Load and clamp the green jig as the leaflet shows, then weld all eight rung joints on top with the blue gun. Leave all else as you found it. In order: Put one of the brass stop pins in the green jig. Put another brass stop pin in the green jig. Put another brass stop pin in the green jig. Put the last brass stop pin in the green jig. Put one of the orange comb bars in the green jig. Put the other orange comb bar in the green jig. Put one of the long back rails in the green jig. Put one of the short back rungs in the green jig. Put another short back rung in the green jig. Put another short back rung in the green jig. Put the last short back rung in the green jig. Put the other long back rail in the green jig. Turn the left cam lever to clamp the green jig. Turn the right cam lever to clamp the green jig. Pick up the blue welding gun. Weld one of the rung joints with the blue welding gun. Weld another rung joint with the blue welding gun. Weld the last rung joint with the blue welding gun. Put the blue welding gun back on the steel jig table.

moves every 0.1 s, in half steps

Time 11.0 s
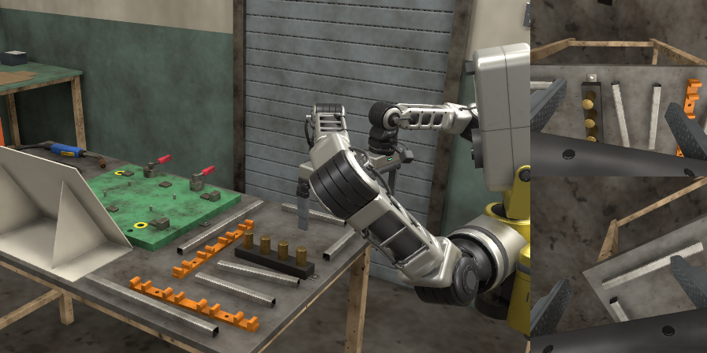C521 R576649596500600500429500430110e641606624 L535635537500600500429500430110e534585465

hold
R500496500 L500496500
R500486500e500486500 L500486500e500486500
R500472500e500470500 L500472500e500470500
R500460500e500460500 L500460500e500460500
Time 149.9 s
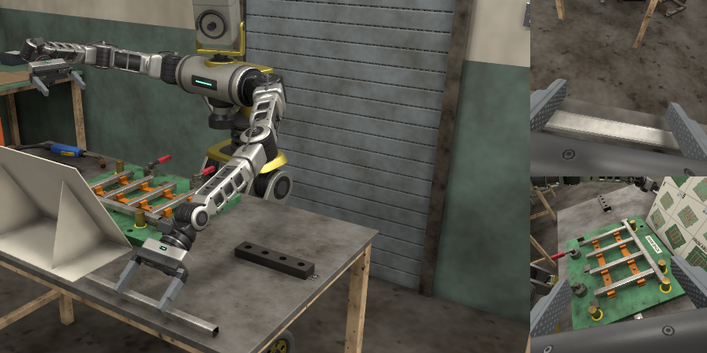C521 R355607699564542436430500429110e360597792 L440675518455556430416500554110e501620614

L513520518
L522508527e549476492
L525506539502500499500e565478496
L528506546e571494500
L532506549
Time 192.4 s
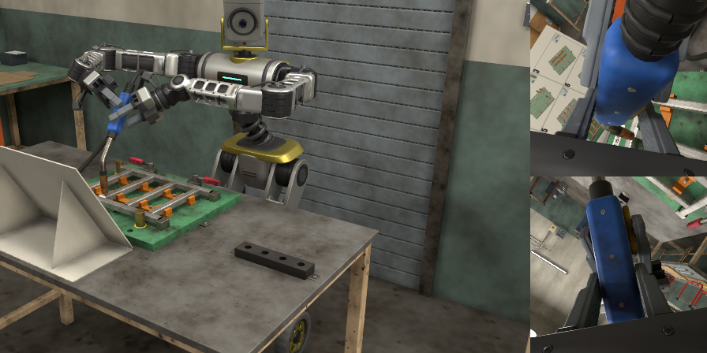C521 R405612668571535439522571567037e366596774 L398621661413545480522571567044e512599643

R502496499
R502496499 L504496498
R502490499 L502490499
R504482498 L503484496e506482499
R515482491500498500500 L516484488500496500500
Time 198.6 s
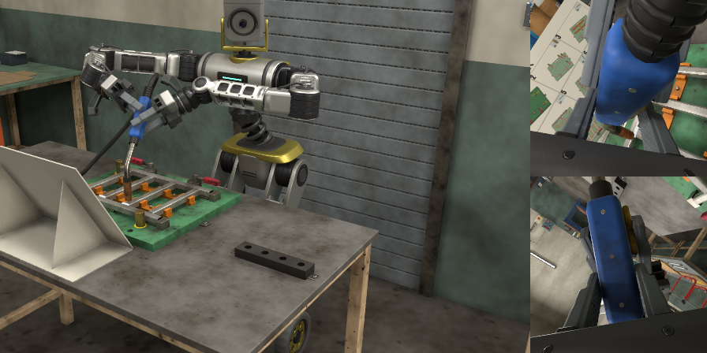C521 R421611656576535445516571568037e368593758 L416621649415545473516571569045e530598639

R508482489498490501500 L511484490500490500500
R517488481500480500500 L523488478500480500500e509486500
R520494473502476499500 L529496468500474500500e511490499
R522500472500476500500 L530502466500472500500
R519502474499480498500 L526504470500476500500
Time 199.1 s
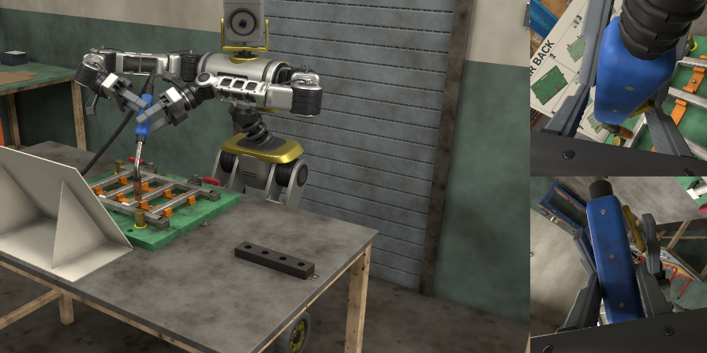C521 R425609651585535460503571570037e371594745 L422619643421545458503571571062e532596639

R515504480499484498500 L521506479500482500500
L511502490
R504498498500498500500 L504500498
hold
L500500500
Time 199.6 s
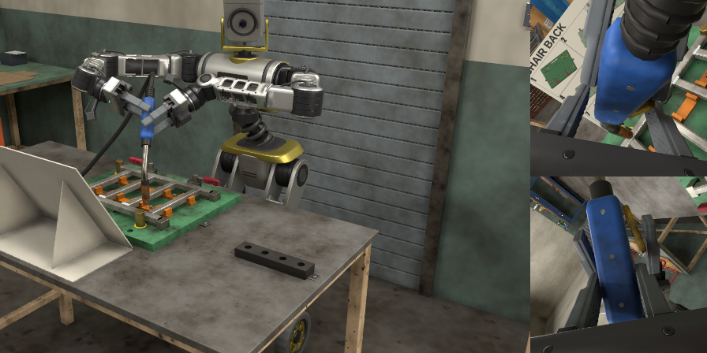C521 R427610649588535467498571570037e374595739 L424619640425545452497571571062e532597639

hold
hold
hold
R501496502
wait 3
R500500500 L500504500
R500504500 L500508500500500500480
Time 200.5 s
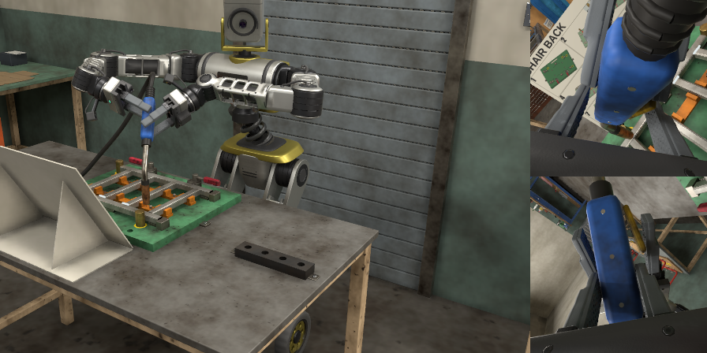C521 R428610649588535467498571570037e374595739 L424620640425545452497571571062e532597639

R500506500 L501508502
R503504501 L501506502
hold
R504496498 L502502499
L502500499
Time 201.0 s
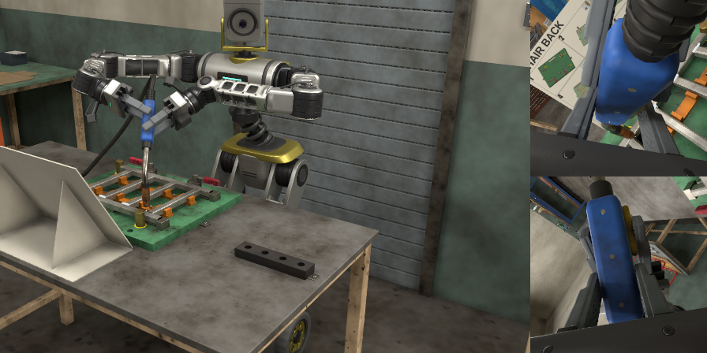C521 R428612649588535467498571570037e374595739 L424621640425545452497571571044e532598639

R504494498 L502500499
R504494498 L502500499
R504494498 L504500498
R504496498
R504496498
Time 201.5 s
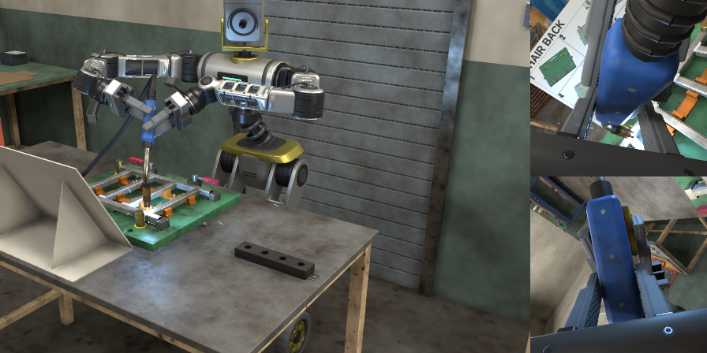C521 R428612648588535467498571570037e374595738 L425621640425545452497571571044e533598639

R504496498 L503500501
L503500501
R504496498 L502500499
R504496498 L502500499
R504496498 L504500498
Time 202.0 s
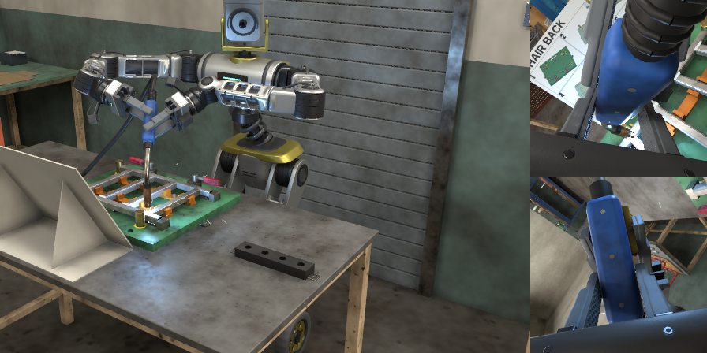C521 R429612648588535467498571570037e375595738 L425621639425545452497571571044e534598639

R504496498
R504496498 L502500499
R504496498 L502500499
L503500501
R504496498 L503500501
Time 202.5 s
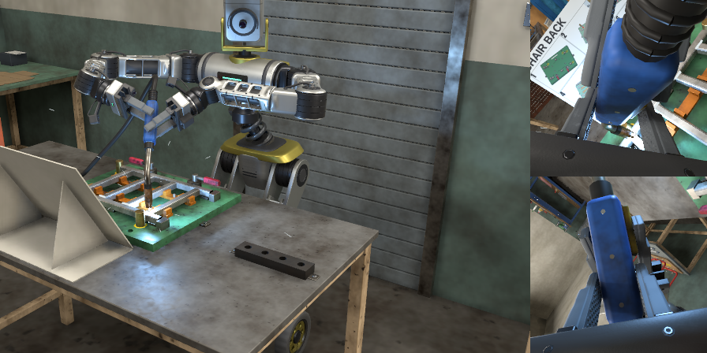C521 R430612647588535467498571570037e375595737 L426621639425545452497571571044e535598639

R504496498 L502500499
L502500499
R504496498 L503500501
L503500501
R504494498 L502500499500500500500
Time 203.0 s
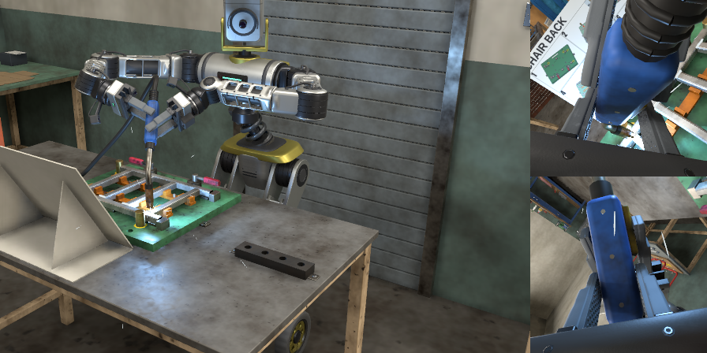C521 R430612647588535467498571570037e375595737 L427621639425545452497571571044e535598639

R504496498 L502500499
R504496498 L504500498
R504496498
R504496498 L502500499
R504494498 L502500499
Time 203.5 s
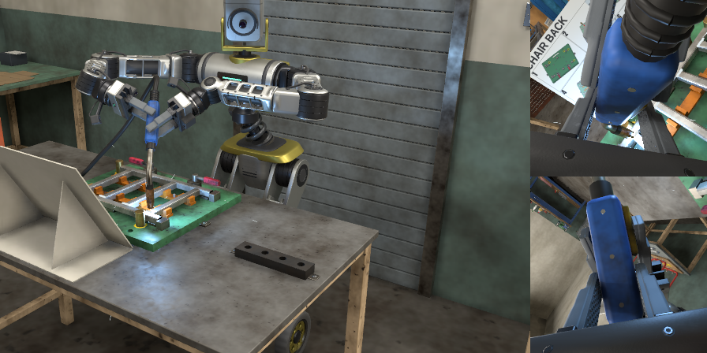C521 R431612647588535467498571570037e375595736 L427621638425545452497571570044e536598639

R504494498 L504500500
R504496498
R504496498 L502500499
L502500499
R504496498
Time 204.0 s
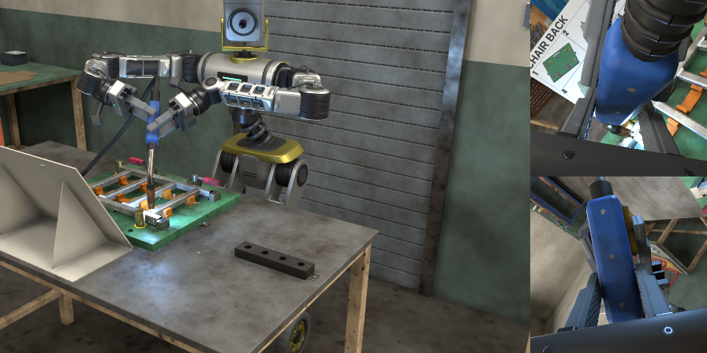C521 R431612646588535467498571570037e376595736 L428621638425545452497571570044e537599639

R504496498 L502500499
R504496498 L502500499
R504496498 L502500499
R504496498 L504500500
R504496498 L504500500500500500518
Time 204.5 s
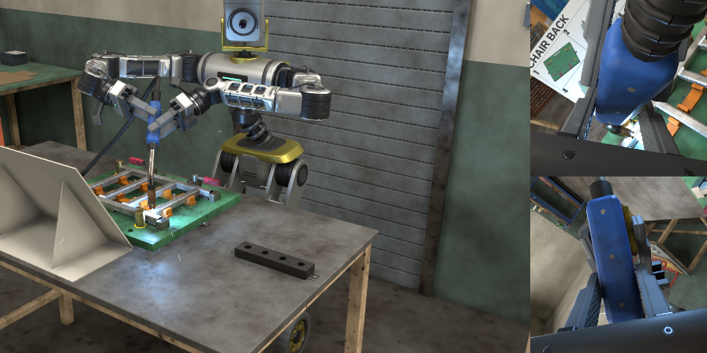C521 R432612646588535467498571570037e376595735 L429621637425545452497571570044e538599639

R504496498
R504494498 L502498499
R502490499 L501490497
R502482504500500500500 L504484503500498500500
R505482524500492500500 L510486522500490500500
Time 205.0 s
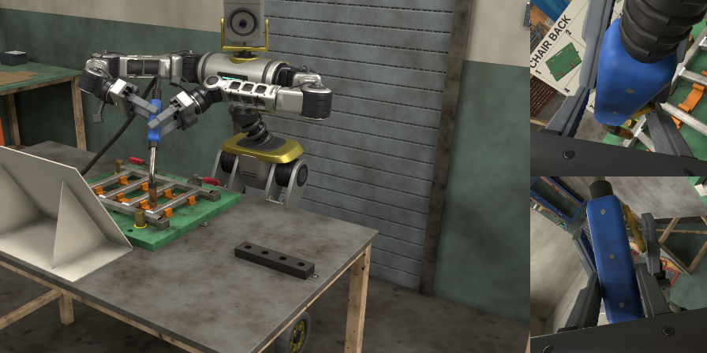C521 R433611645588535467498571570037e376595735 L429620637425545451497571570062e538598639

R508486545500482500500 L516490543500482500500
R513490560500476500500 L519492559500474500500e445482501
R515492566500472500500 L524494566500470500500e428476507
R517496569500470500500e493498514 L527496567500468500500
R516500567500470500500e495498509 L527502567500468500500e409474518
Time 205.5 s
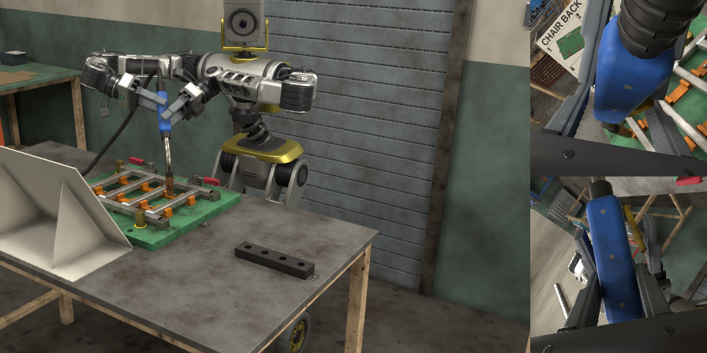C521 R436608661593535489481571567037e374594739 L435618653439546435481571568062e523594641

R517500565499468498500e497502504 L527504567500468500500e407456528
R516502563499468498500 L528506564499468498500e408446539
R517504560500470500500 L528504560499468498500e411440551
R517502554500474500500 L528504555500470500500e424426560
R515502542500478500500 L523504544500476500500e446426559
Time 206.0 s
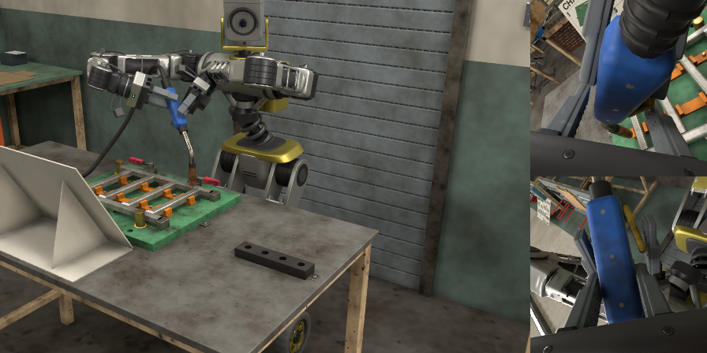C521 R441609678592535516463572559037e374595739 L442619669459545420462571559062e500578652

R512500530502484499500 L517504532500482500500e465444547
R507500514502492499500 L511502515502490499500e483474526
L504500505e495492509
R500498500
hold
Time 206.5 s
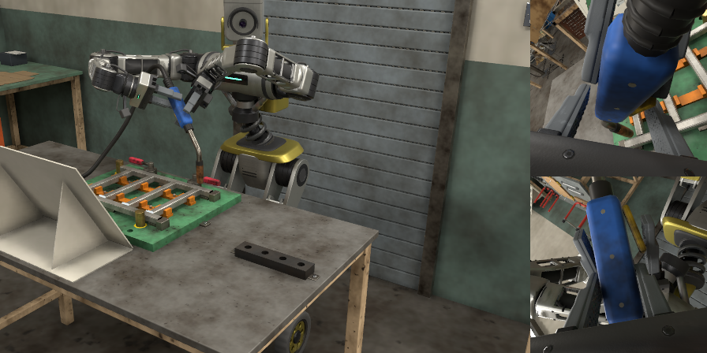C521 R442610682591535523458571556037e374595739 L445620674466545417457571556062e495571659

R500496500
hold
R500498500 L498502501
R501504502 L496506502e497492508
R501506502 L496508502499502498480e496486511
R501506502 L498506501e500484509
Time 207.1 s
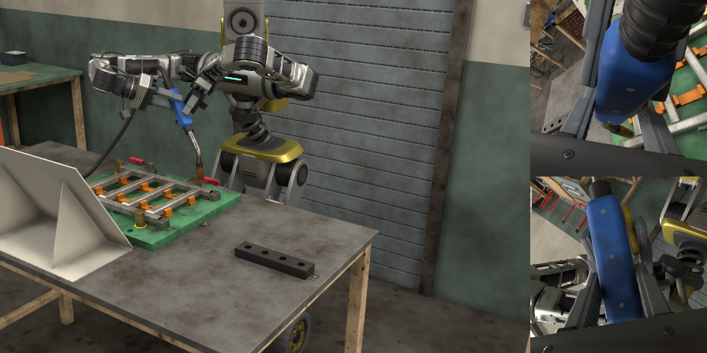C521 R442611682591535523458571556037e374596739 L444621674466545417458571556045e494569660

L498504501e502484508
R501498502 Le499486512
L497500504e499484512
R499496503 Le500484513
L496500502e500484513
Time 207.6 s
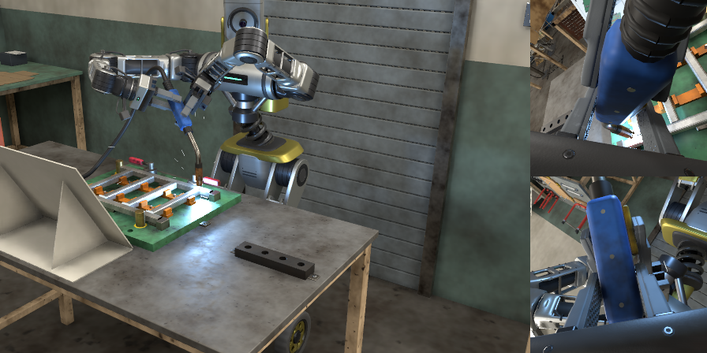C521 R442612683591535523458571557037e373596740 L444621674466545418458571556044e495565663

L496500502e500484513
R501496502 Le500484513
R499496503 L497500504e500484513
L497500504e498486514
Le500486513
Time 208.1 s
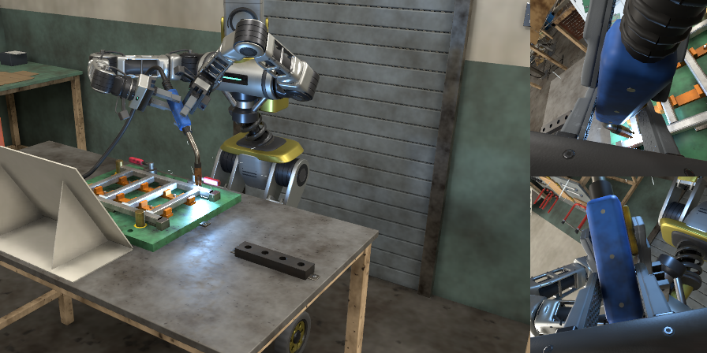C521 R441612683591535523458571556037e373596740 L443621674466545418458571556044e495560666

R500496500 L498500501e501484515
R498496501 L497500504e501486515
R499496503 L497500504e499486516
L497500504e499486516
R500496500 Le501486515
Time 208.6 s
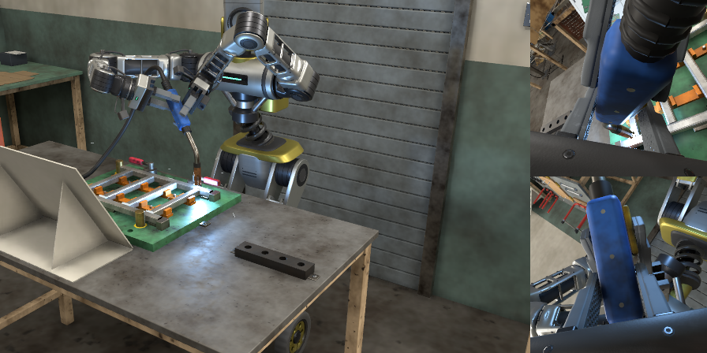C521 R441612683591535523458571556037e373596741 L443621675466545418458571556044e495556670

R498496501 L496500502e501486515
Le499486516
R499496503 L497500504e499486516
Le500492513
L497500504
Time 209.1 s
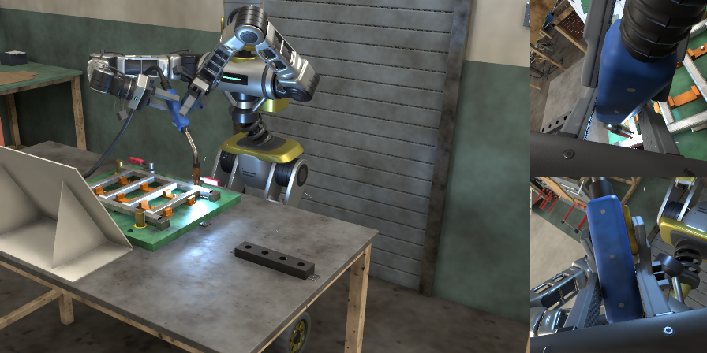C521 R440612684591535523458571556037e373596741 L442621675466545418458571556044e495553674

R500494500
R498494501 L496500502
L497500504
R499496503 L497500504500500500500
hold
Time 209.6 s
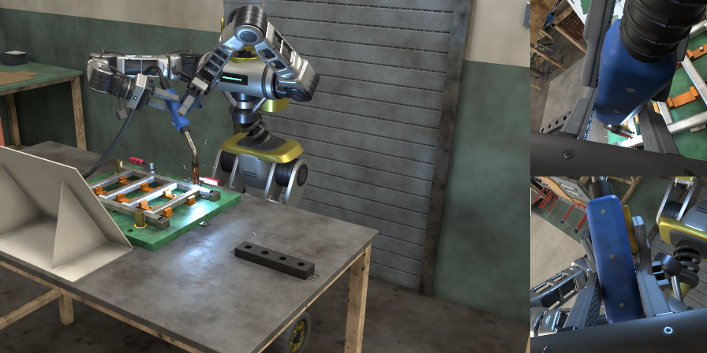C521 R439612684591536523458571556037e373596742 L441621676466545418458571556044e494553675

R498496501 L496500502
hold
R499496503 L497502504
hold
R501496502 L497500504
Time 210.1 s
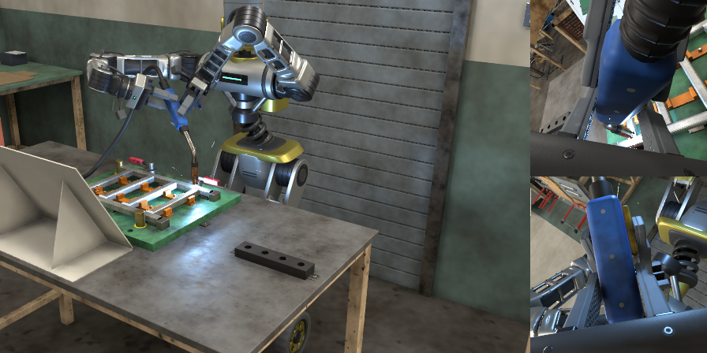C521 R439612685591536523458571556037e372596742 L441621676466545417458571556044e494553675

R500496500
R498496501 L496500502
hold
L497500504
R501496502
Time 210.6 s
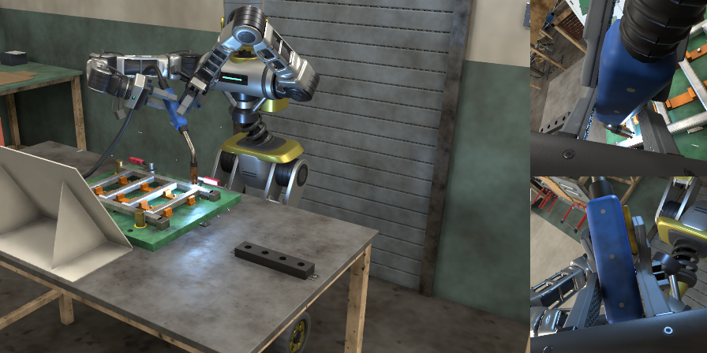C521 R438612685591536523458571556037e372596743 L440621676466545417458571556044e493553675

R499496503 L496500502
L496500502
R498496501 L496500502
L496500502500500500518
R501496502
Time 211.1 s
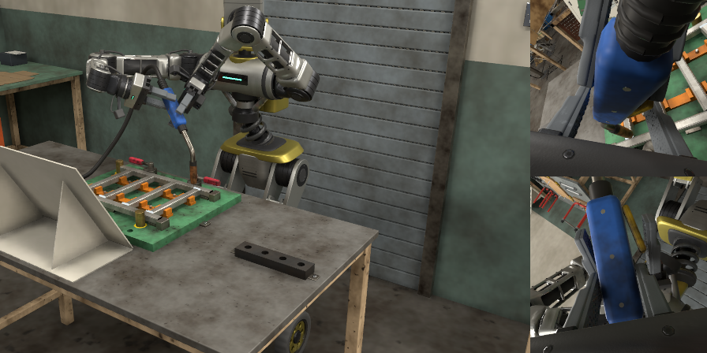C521 R437612685591535523458571556037e372596743 L439621677466545418458571556062e492553676

R499494503 L500494500
R498486501 L501488502
R497482508500504500500 L497484508500504500500
R494484520499514498500 L490488520500514500500
R490488531499522498500 L483492530500522500500
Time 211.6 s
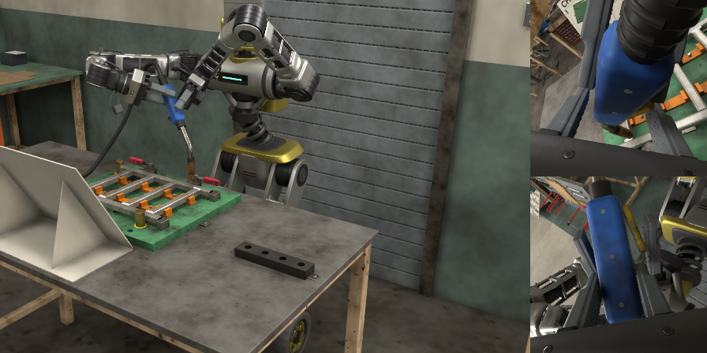C521 R436609688592535516463572559037e370596748 L438619680461546420462571559062e494552676

R488494536500524500500 L480496534500524500500
R490498536502524499500 L480500534501526502500
R489500534501526497500 L480504534500526500500
R490502531500524500500 L483504530500524500500
R492502526500520500500 L486506527500520500500
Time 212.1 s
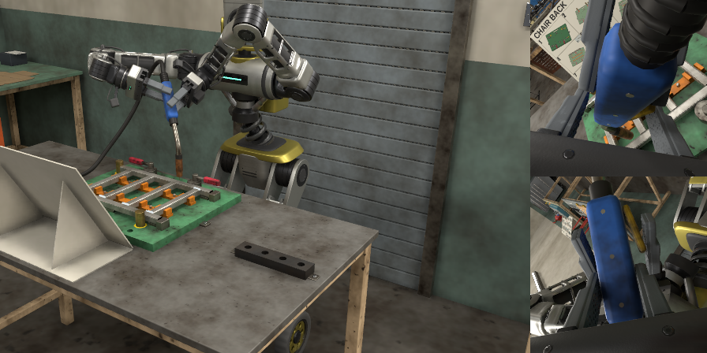C521 R434609697594535496476572565037e366597769 L433619688445545430475571566062e494552676

R496500515502514499500 L492504517500514500500
R497500508 L497502508
hold
L500500500
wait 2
R501502497 L502504499501500502500
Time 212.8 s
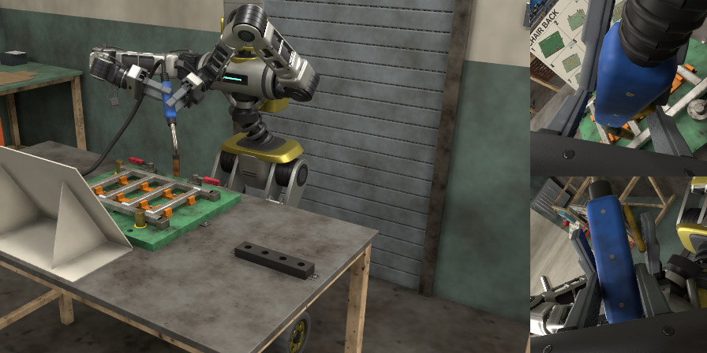C521 R433610699593535491480571567037e366597774 L431620690440546434480571567062e494552676

R500506496 L504508498501502502479
R499506498 L504510498
R500502500 L502506499
R498498501 L498504501
L498502501
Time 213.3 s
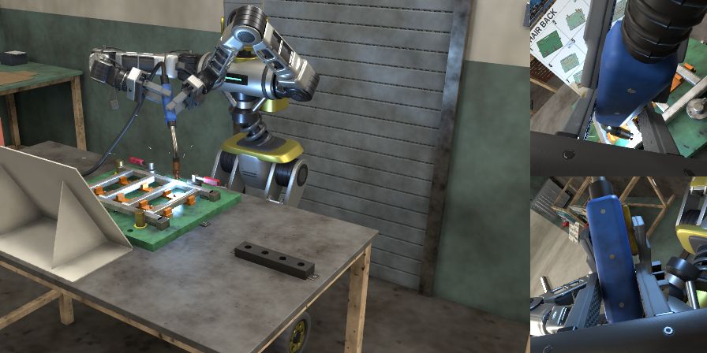C521 R433612699593535491480571568037e366598774 L432621690439545435479571568044e493553676

R499496503
R499496503 L499502503
R497496504
L498500501
R498496501 L498500501
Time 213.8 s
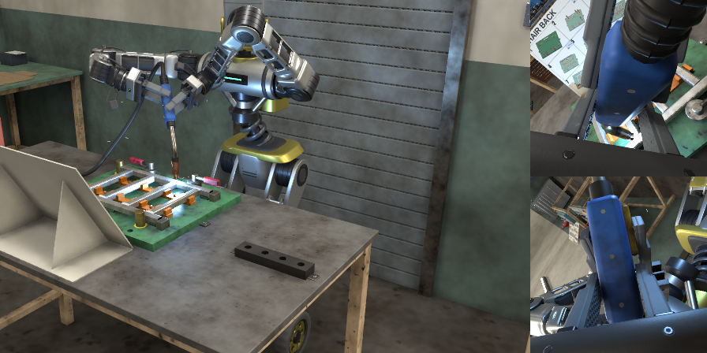C521 R432612699593535491480571568037e366598774 L431621690439545435479571568044e493553676

R496496502 L498500501
L496502502
hold
R499496503 L499500503
R499494503 L499500503
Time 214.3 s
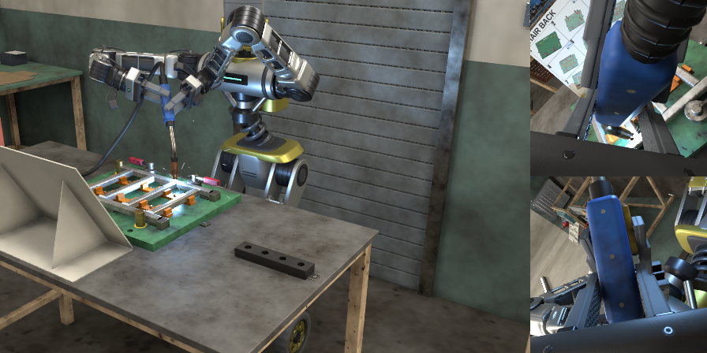C521 R432612699593535491480571568037e366598775 L430621691439545435479571568044e492553676

R496496502
R496496502 L498502501
L496502502
R497496504
L499500503
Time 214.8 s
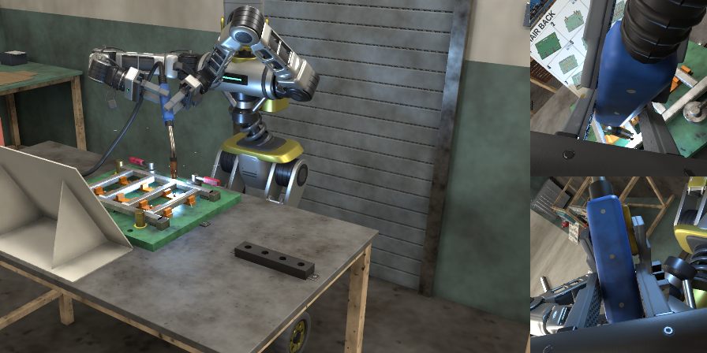C521 R431612700593535491480571568037e366598775 L430621691439545435479571568044e492553677

R498496501 L498500501
R498496501 L498500501
R496496502 L498502501
L499502503
R499496503 L499502503
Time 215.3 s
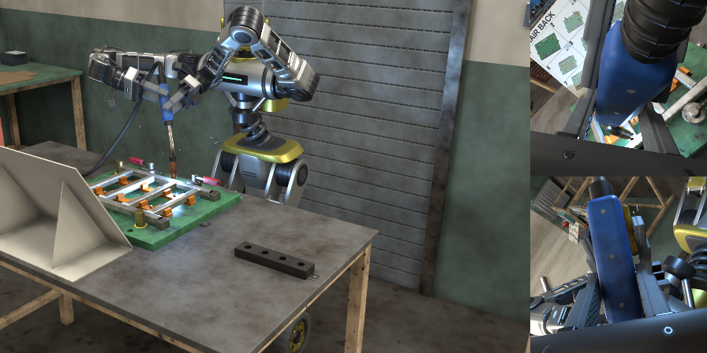C521 R431612700593535491480571568037e366598776 L429621691439545434479571568044e491554677

R498496501 L498500501
R496496502 L498500501
L498500501
R497496504 L499502503
L499500503e499496507
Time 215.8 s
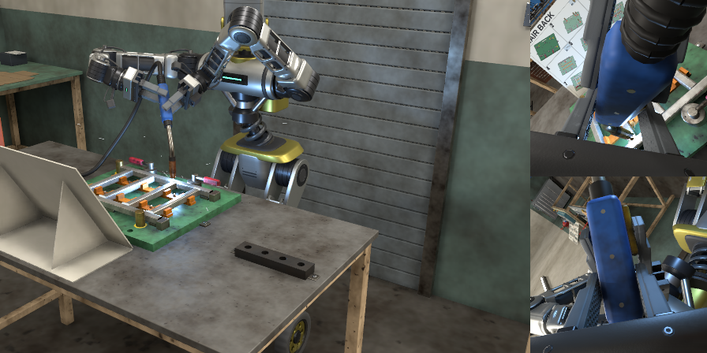C521 R430612701593535491480571568037e366598776 L429621692439545434479571568044e491554677

L498500501
R496496502 L498500501
L498502501
R496496502 L498502501
L499500503
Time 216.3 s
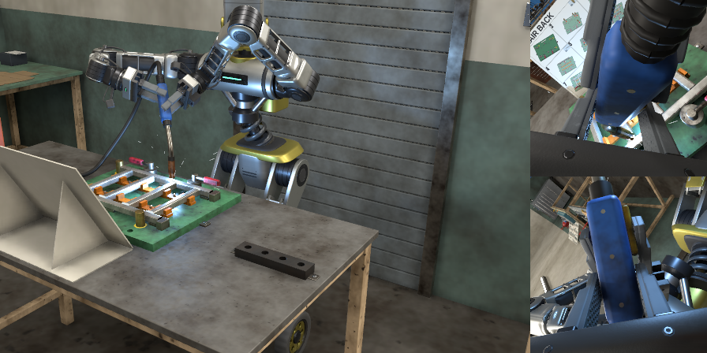C521 R429612701593535491480571568037e366598777 L428621692439545434479571568044e490553678

R499496503 L499500503
R497496504
L498502501
R496496502 L498502501
L498502501
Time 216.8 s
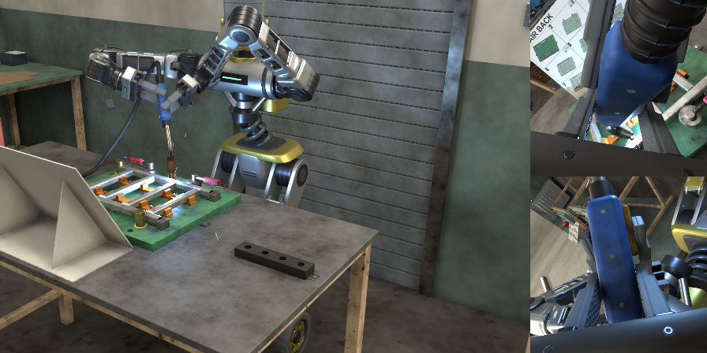C521 R429612702593535491480571568037e366598777 L427621693439545434479571568044e490553679

L498500501500500500518
R496496502 L498500501
R497496504 L498498501
R499490503 L499492503
R501484502497502499500 L499484503
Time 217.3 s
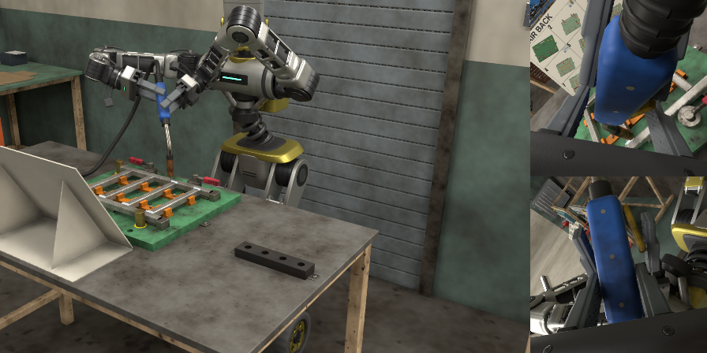C521 R428611702593535491480571567037e366598778 L427621693439545435480571568062e490553679

R498484510497510499500 L494484511500508500500
R494486520499520498500 L488490521500518500500
R493492528502524499500 L484496527500524500500
R493496528502524499500 L482498528500526500500
R491500524499524498500 L484502527500526500500
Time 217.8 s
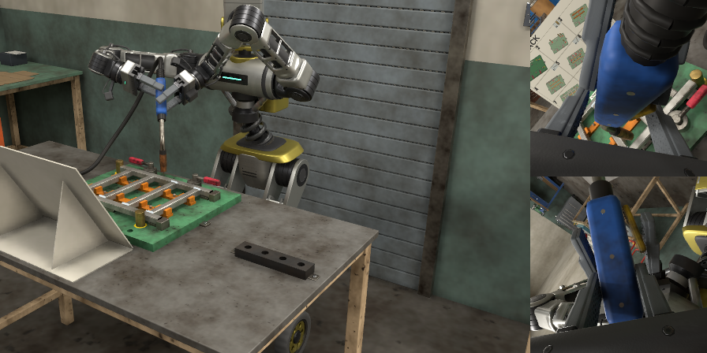C521 R427609707591535477490571569037e368599792 L424619698431545443489571570062e492553677

R491500524499524498500 L484504527500526500500
R492502521500522500500 L487504524500522500500
R494502516500518500500 L491504518500518500500
R497500508499510498500 L495504509
hold
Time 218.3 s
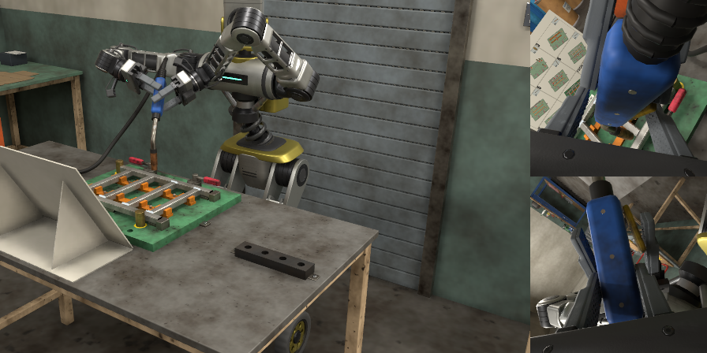C521 R425610712585535460504572570037e373601805 L420620704421545458504571570062e493554675

hold
hold
R502498499500502500500
R500498500
R498502501 L501504502
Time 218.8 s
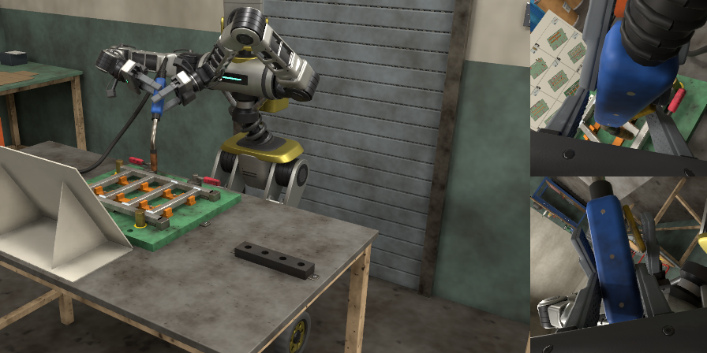C521 R425610712584535459504571570037e373601806 L420620704421545458503571571062e493554675

R498506501 L501506502500502500480
R498506501 L501506502
R501502502 L500506500
R499500503
L499500503
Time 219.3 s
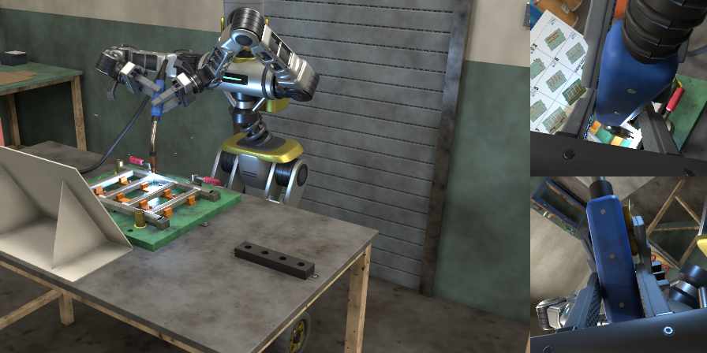C521 R424612712584535459504571570037e373601806 L420621704421545459504571570044e492555675

R499496503 Le500496504
R496496502 L498498501
L498500501
R498498501 L498500501
R499498503 L499500503503500501500
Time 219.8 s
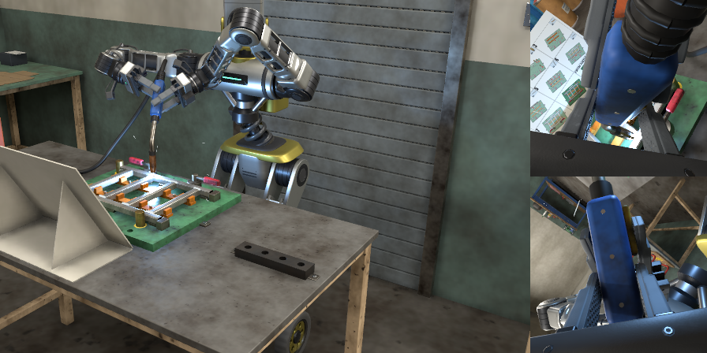C521 R424612712584535459504571570037e374601806 L419621704421545459504571570044e492554676

R497496504 L497500504
hold
R498496501 L498500501
R499498503 L498500501
R497498504 L499500503
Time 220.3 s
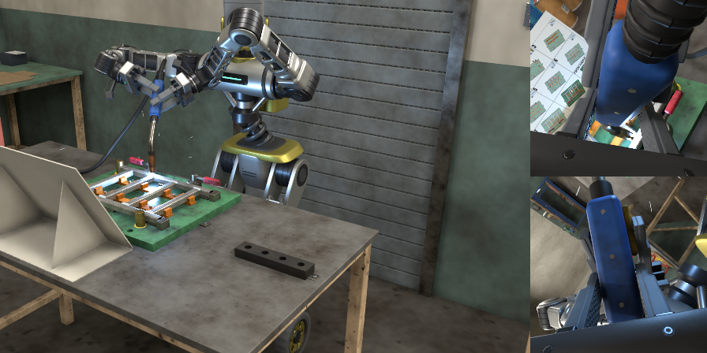C521 R423612713584535459504571570037e374601807 L419621705421545459504571571044e491555676

L499500503
R498496501 L498500501
R498496501 L498498501
R498496501 L498500501
R497496504 L499500503
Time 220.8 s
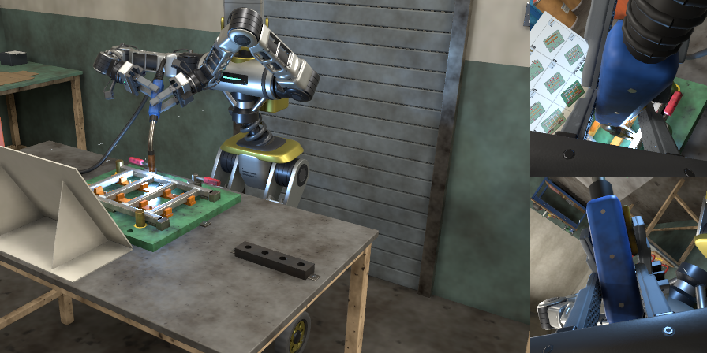C521 R423612713584535459504571570037e374601807 L418621705421545459504571571044e491555676

L499500503
R498496501 L498500501
R498496501 L498500501
R498498501 L498500501
R497498504 L499500503
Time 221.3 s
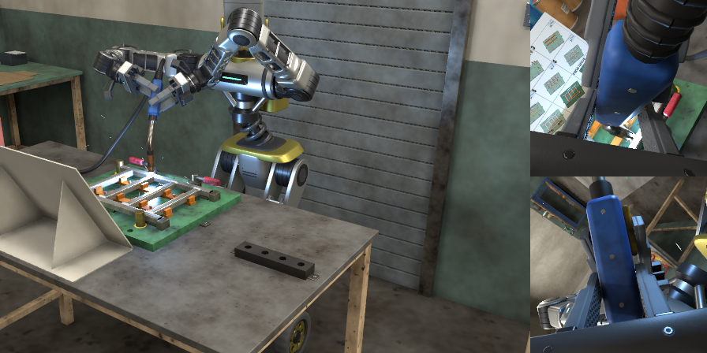C521 R422612713584535459504571570037e374601808 L418621706421545459504571571044e490555676

L499500503
L498500501
R498496501 L498500501
R497496504
L499500503
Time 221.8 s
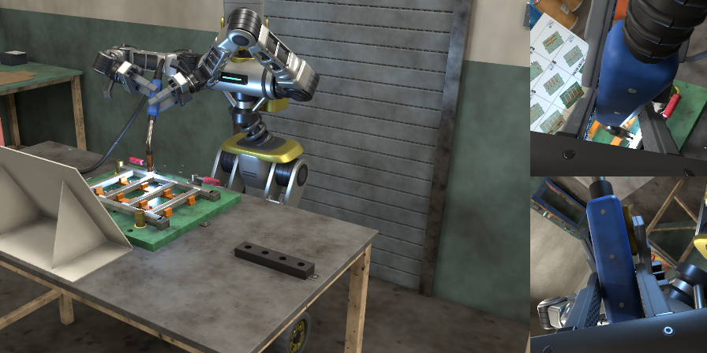C521 R421612714584535459504571570037e374601808 L417621706421545459504571571044e490555677

L499500503
R496496502 L498500501
L496500502
R496498502
L499500503
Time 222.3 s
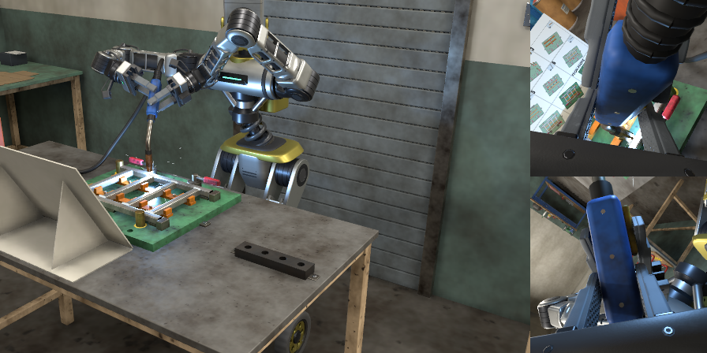C521 R421612714584535459504571570037e375601808 L416621706421545459504571571044e489555677

R499496503 L499500503
R499496503
R498496501 L498500501
R496498502 L498500501
L498500501
